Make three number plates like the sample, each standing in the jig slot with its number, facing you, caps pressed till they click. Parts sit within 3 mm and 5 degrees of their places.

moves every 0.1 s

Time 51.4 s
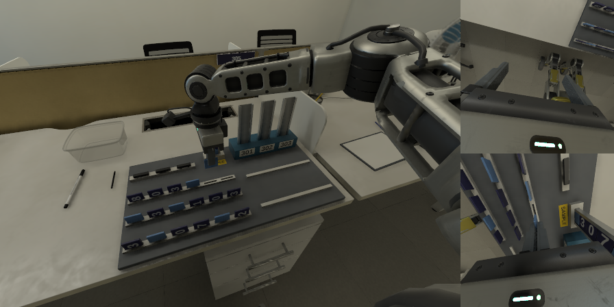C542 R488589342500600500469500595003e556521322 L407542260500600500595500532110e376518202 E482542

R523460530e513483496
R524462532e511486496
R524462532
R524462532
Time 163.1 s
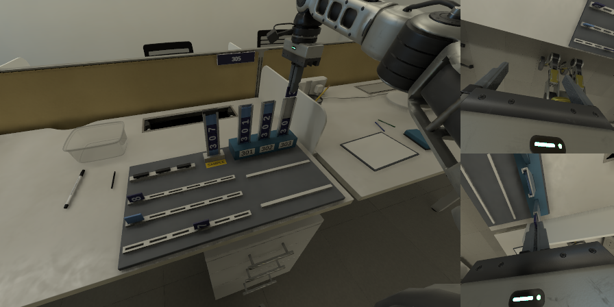C542 R548560388500600500469500595003e568518320 L407542260500600500595500532110e376518202 E482542

hold
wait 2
R500501500
R500503500
R500505500
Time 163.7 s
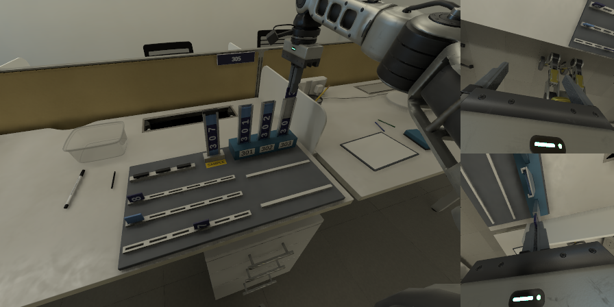C542 R548560388500600500469500595003e568518320 L407542260500600500595500532110e376518202 E482542

R500506500
R500505501
R499505501
R499505500
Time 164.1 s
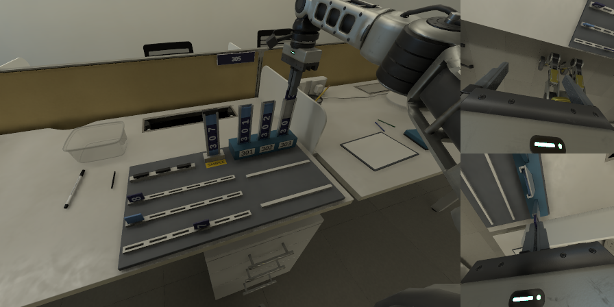C542 R548563388500600500469500595003e568519320 L407542260500600500595500532110e376518202 E482542

R500505500
R501504500
hold
hold
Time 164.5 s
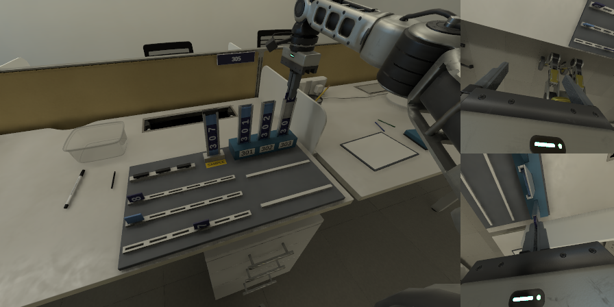C542 R548565388500600500469500595003e569520320 L407542260500600500595500532110e376518202 E482542

hold
R500500500500500500515
hold
hold
hold
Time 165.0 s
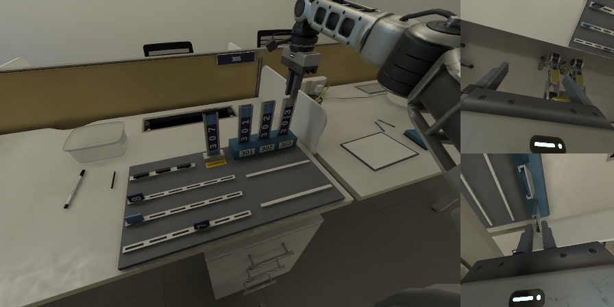C542 R548565388500600500469500595018e569520320 L407542260500600500595500532110e376518202 E482542

hold
hold
R499493494
R497488486
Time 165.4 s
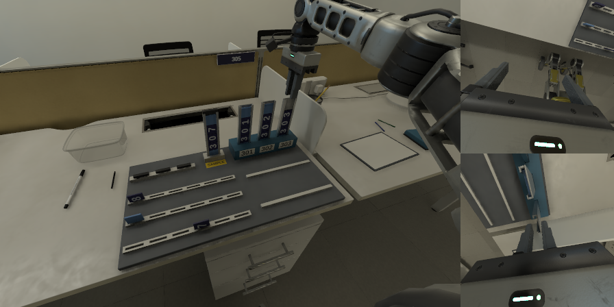C542 R547564387500600500469500595018e570519320 L407542260500600500595500532110e376518202 E482542

R492491473e531493489
R486500463
R478508458500500500500
R470512459
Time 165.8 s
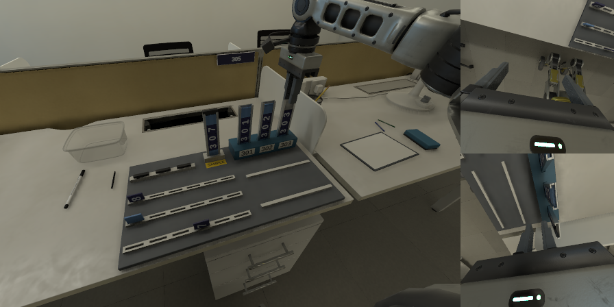C542 R542563373500600501469499595018e583518315 L407542260500600500595500532110e376518202 E482542

R462515464
R457516470e492501504
R455516473
R456516473
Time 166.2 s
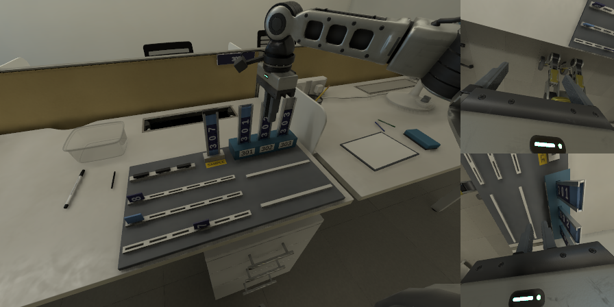C542 R525569359500600501469500595018e582520316 L407542260500600500595500532110e376518202 E482542

R456517473
R457517473
R456517473e476504508
R456517473e471502508
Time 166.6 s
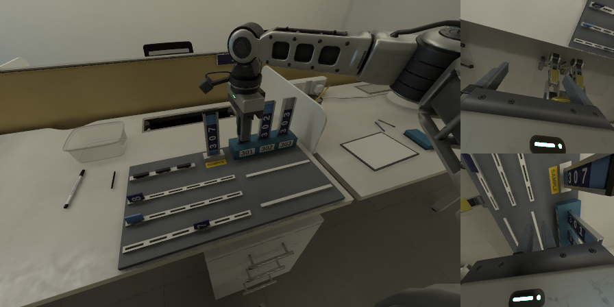C542 R506576348500600500469500595018e573522319 L407542260500600500595500532110e376518202 E482542

R456516473e470503507
R457516473e468505506
R457516474e464506505
R457517474e463506503
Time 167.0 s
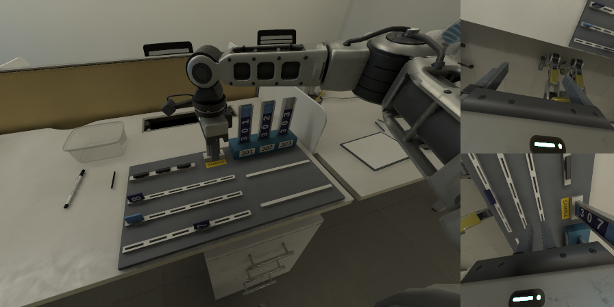C542 R488583336500600500469500595018e558523322 L407542260500600500595500532110e376518202 E482542

R456517474
R456516473
R456516473
R457516473
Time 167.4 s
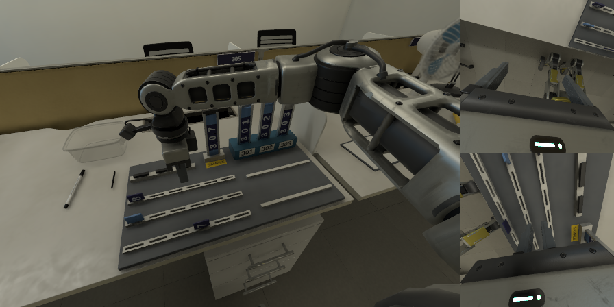C542 R471589326500600500469500595018e541527321 L407542260500600500595500532110e376518202 E482542

R457516474e458509490
R457516474e458509487
R459516474e459509485
R462515476e461509482
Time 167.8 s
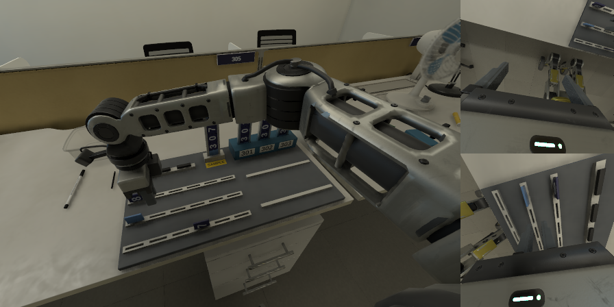C542 R451597313500600500469500595018e522532316 L407542260500600500595500532110e376518202 E482542

R470511482
R479507487
R489504494
hold
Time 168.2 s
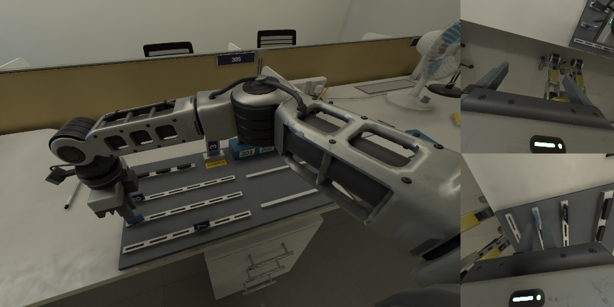C542 R441601307500600500469500595018e512535310 L407543260500600500595500532110e376518202 E482542

R500500500
hold
hold
R500506500
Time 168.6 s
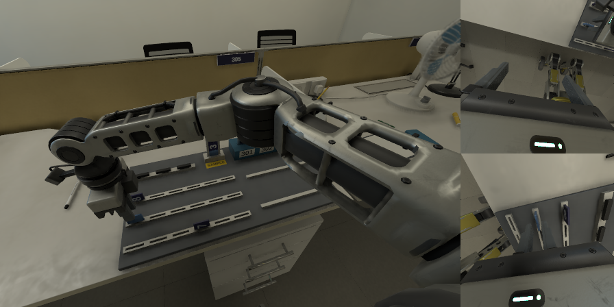C542 R441601307500600500469500595018e513535310 L407543260500600500595500532110e376518202 E482542

R500513500
R500516500499500500500
R500514500
R500509500
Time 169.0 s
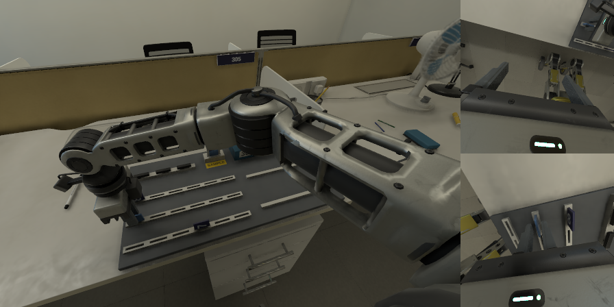C542 R441608307500600499469501595018e512538310 L407543260500600500595500532110e376518202 E482542

hold
hold
R501500500500500500482
hold
hold
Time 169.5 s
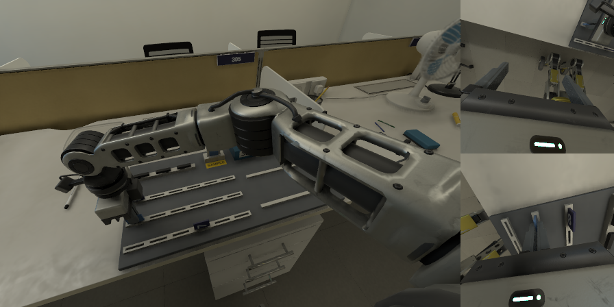C542 R442608307500600499469501595003e512539310 L407543260500600500595500532110e376518202 E482542

hold
hold
hold
R500490500
R500478501
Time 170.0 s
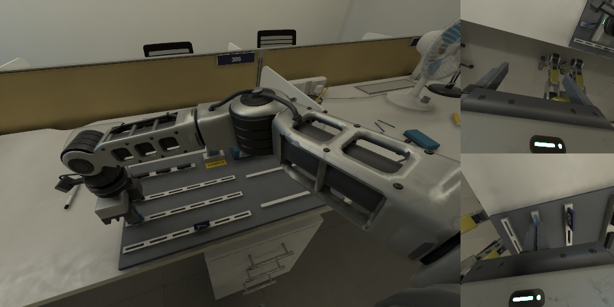C542 R442607307500600499469501595003e513538310 L407543260500600500595500532110e376518202 E482542

R503466503
R509459506e511475508 Le500501500
R522463515e523476513
R534472524e535483517
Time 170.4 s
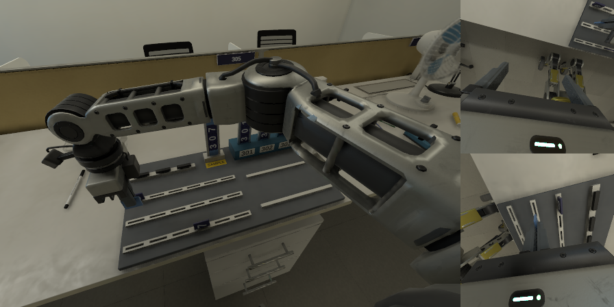C542 R446591310500600500469500595003e518529314 L407543260500600500595500532110e376518202 E482542

R540481529e541488517
R542484530
R542486530
R543485530
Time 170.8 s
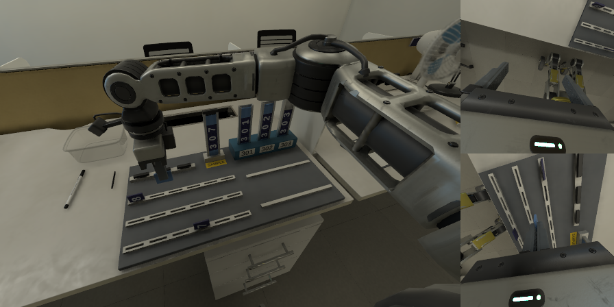C542 R463583323499600499469500595003e536525320 L407543260500600500595500532110e376518202 E482542

R543485530
R542485530e538491503
R542485530
R542485530
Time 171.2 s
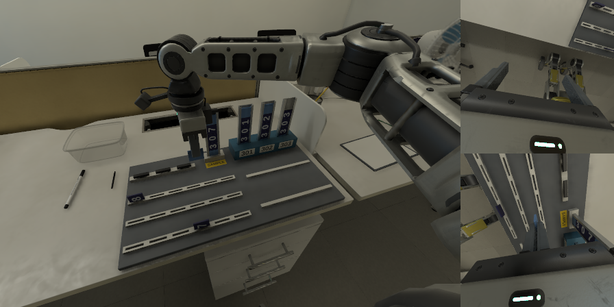C542 R479578334500600499469501595003e553522322 L407543260500600500595500532110e376518202 E482542

R542485531
R542486531
R542486530e528494495
R542485530
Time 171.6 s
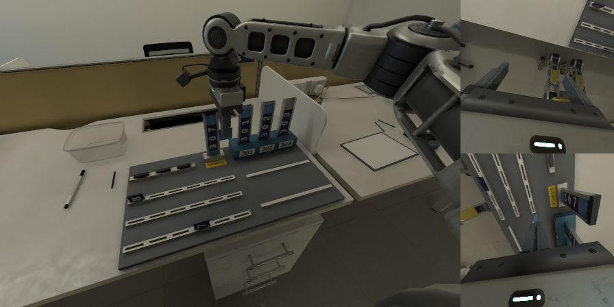C542 R497571348500600499469501595003e566520321 L407543260500600500595500532110e376518202 E482542

R543485530
R542485531
R542485531
R542485530
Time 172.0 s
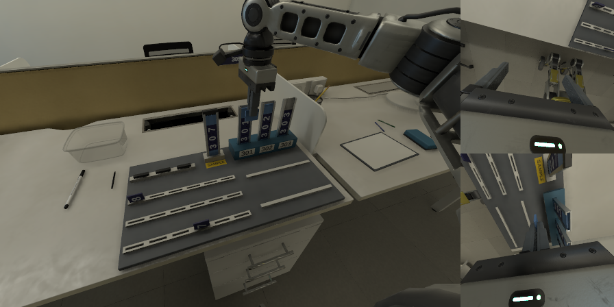C542 R518564362500600499469501595003e574519319 L407543260500600500595500532110e376518202 E482542

R542485530e509493495
R542485530
R542486530
R540488530
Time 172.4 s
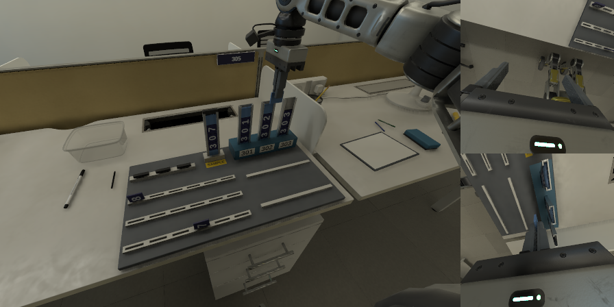C542 R536558375499600499469501595003e576517318 L407542260500600500595500532110e376518202 E482542

R533495528
R524504525
R515511520
R509512515
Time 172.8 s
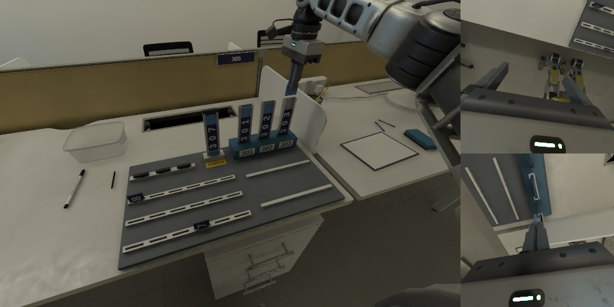C542 R547558386500600499469501595003e570517319 L407542260500600500595500532110e376518202 E482542

R504508508
R501503503501500500500
hold
hold
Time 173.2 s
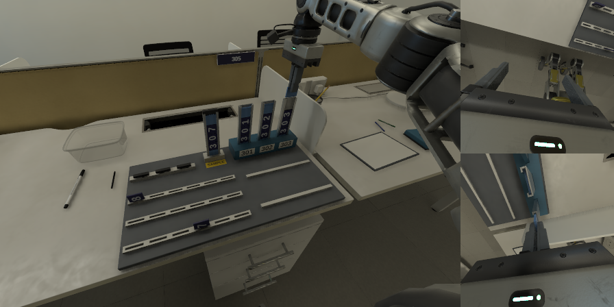C542 R548560388500600500469500595003e568518320 L407542260500600500595500532110e376518202 E482542

hold
hold
R500502500
R500504500
R500506500
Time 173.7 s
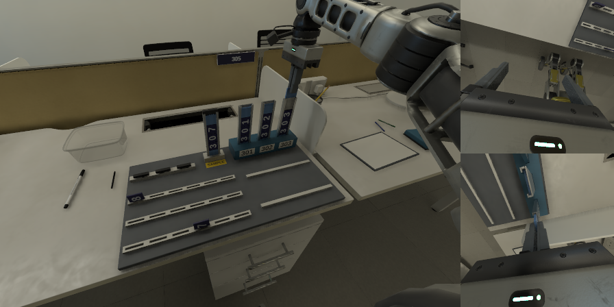C542 R548561388500600500469500595003e568519320 L407542260500600500595500532110e376518202 E482542

R500506500
R500506500
R500505500
R500505500
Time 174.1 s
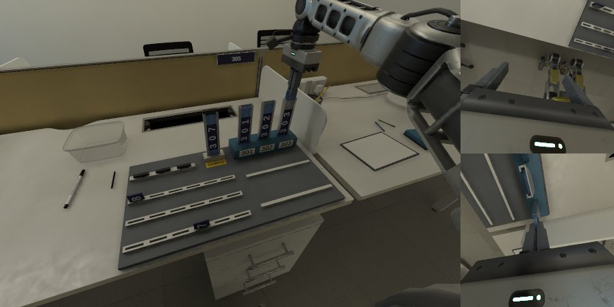C542 R548563388500600500469500595003e569520320 L407542260500600500595500532110e376518202 E482542

R500505500
hold
R500501500
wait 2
R500500500500500500515
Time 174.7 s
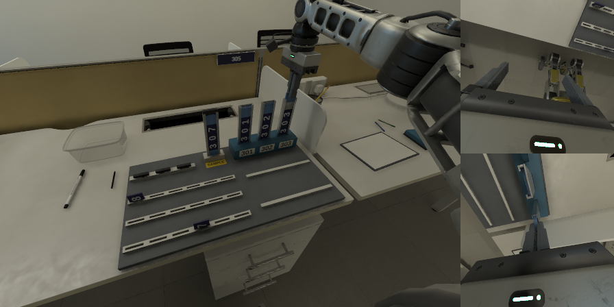C542 R548565388500600500469500595003e569520320 L407542260500600500595500532110e376518202 E482542

hold
hold
hold
hold
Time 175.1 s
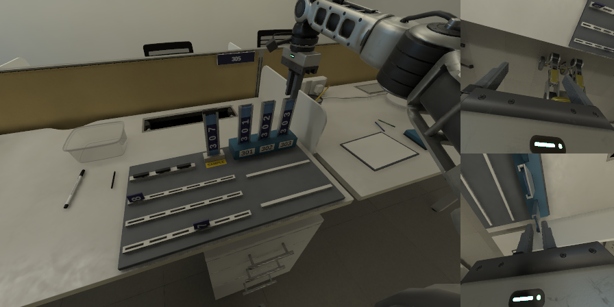C542 R548565388500600500469500595018e569520320 L407542260500600500595500532110e376518202 E482542

hold
R499493493
R498487484500502500538e521492493
R492490473501507502500e534493488
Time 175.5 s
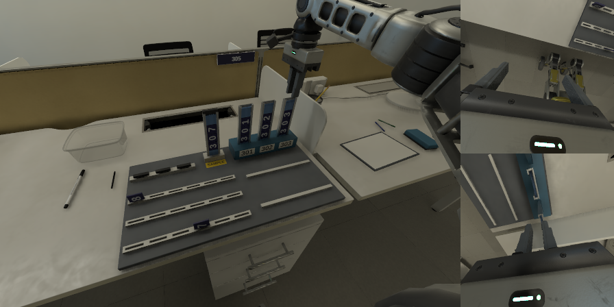C542 R547561384500600500471500596036e574519319 L407542260500600500595500532110e376518202 E482542

R485498465502512504500
R476503461502515505500
R468505463502517505500
R459508470502518505500
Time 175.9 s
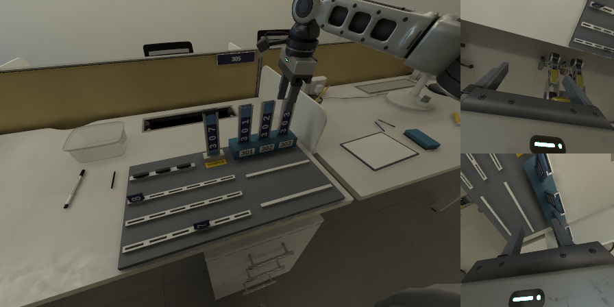C542 R536563368494600505493495600056e588520313 L407542260500600500595500532110e376518202 E482542

R452509477502519506500
R449510480502519506500e488499506
R448511481502518506500
R449510482502518505500
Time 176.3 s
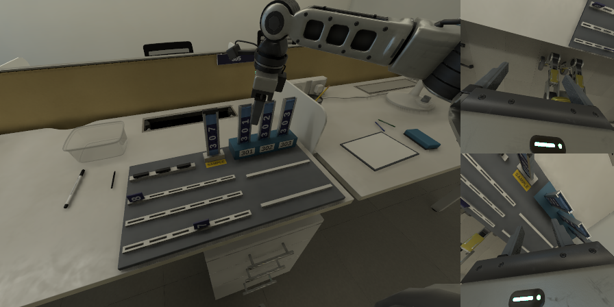C542 R515567359488599511521492597056e584520315 L407542260500600500595500532110e376518202 E482542

R449510482502518505500
R449510483502519506500
R449510483503519506500e471499509
R449510482503518505500e467497508
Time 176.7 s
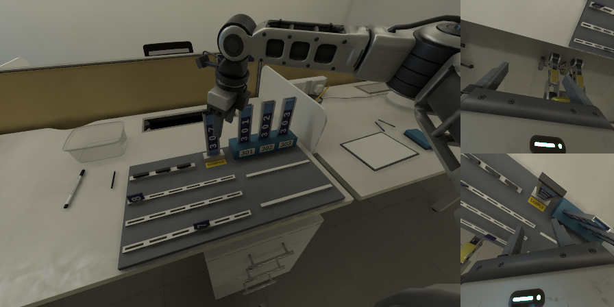C542 R493571352484597519547491588056e572521319 L407542260500600500595500532110e376518202 E482542

R449509482502518505500e463497507
R450510482502518506500
R451510483503519506500
R450512484503519506500
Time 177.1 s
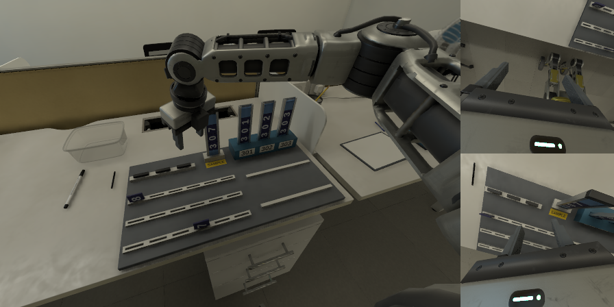C542 R471576344483595527569492572056e555520322 L407542260500600500595500532110e376518202 E482542

R450514486502518505500
R452520491502517505500e451508495
R454525498503516505500e452512492
R457530504503515505500e452517489
